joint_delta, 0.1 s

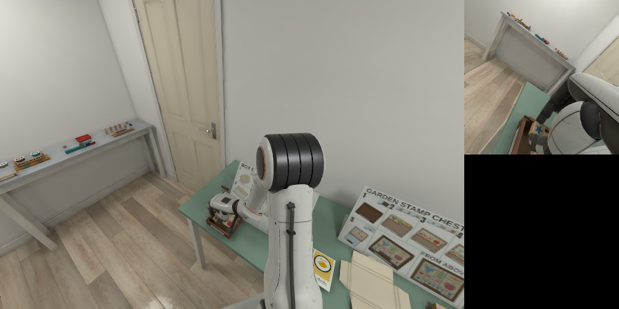R joints 12 23 136 -52 -47 37, 560 55 77, 21 16 -96, 80 55 26, 10, tips 21 43 176, 22 86 178, 9 64 89, -14 60 80, -31 60 72. Torso joints 581. Base. Camera 26 131 845, 78 -24 -57, -29 -96 0

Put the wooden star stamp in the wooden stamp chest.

R510519487489463504490t501509498i501491497m500500500r500500500l501500500 B500500500
